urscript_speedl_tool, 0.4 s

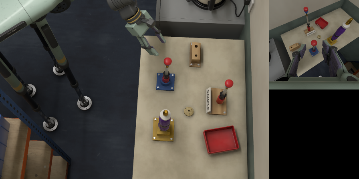R 40 1430 681, 54 75 -39, -58 0 -82, 51. Base. Camera 1753, -3 94 33, 100 3 0

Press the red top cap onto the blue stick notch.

halt
